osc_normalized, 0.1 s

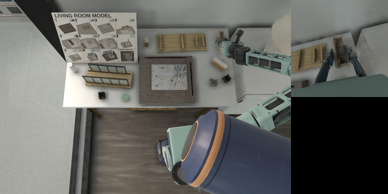R 583 -244 67, 69 -6 -72, -8 -100 0, 41. Base. Camera 0 270 1172, 26 -3 -96, -12 -99 0

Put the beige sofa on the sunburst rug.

[-0.001, 0.000, 0.069, 0.000, 0.000, 0.000, 0.55, 0.000, 0.000, 0.000]
